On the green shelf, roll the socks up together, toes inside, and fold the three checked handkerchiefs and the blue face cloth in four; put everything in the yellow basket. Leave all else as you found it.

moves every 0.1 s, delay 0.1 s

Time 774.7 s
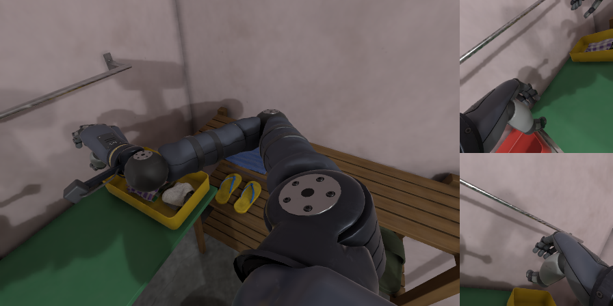C542 R420581339436570532452431555040t515519624i521574625m504574626r488574622l473576609e527575359 L384600260494597525549524416039t515480624i521426625m504426625r487425622l472424609e396558146 E442542

R517505494502502487500e497492502
R514504495502501489500
R512504497502500492500
R509503497502500494500
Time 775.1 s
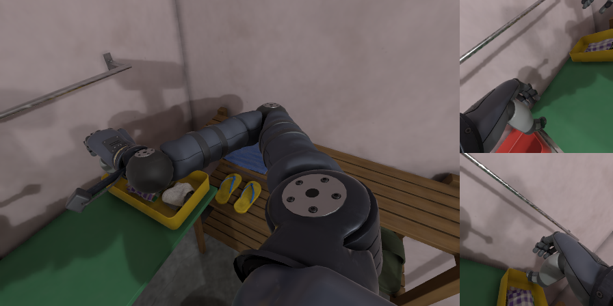C542 R429584337452580536441440554040t515519624i521574625m504574626r488574622l473576609e527571360 L384600260494597525549524416039t515480624i521426625m504426625r487425622l472424609e396558146 E442542

hold
R501500499500500499500
hold
hold
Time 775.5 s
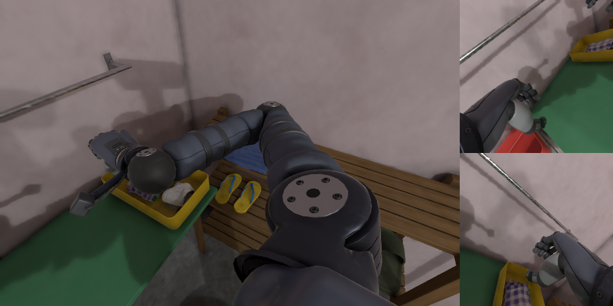C542 R431585336456582537438443553040t515519624i521574625m504574626r488574622l473576609e527570360 L384600260494597525549524416039t515480624i521426625m504426625r487425622l472424609e396558146 E442542

hold
B500500495
B500500487
L500500500 B500500477
R501500501 B500500468
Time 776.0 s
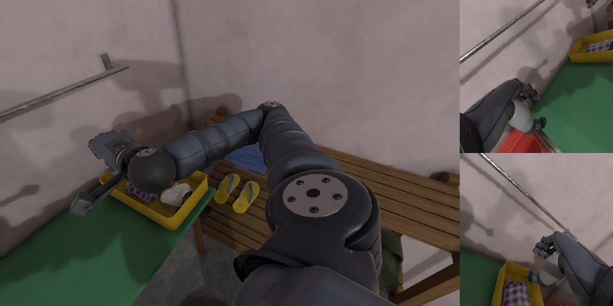C542 R431585336456582537438443553040t515519624i521574625m504574626r488574622l473576609e527570361 L384600260494597525549524416039t515480624i521426625m504426625r487425622l472424609e396558147 E442542

L501500501 B500500459
R501500501 B500500451
R501500501 L501500501 B500500444
R501500501500501500500 B500500438
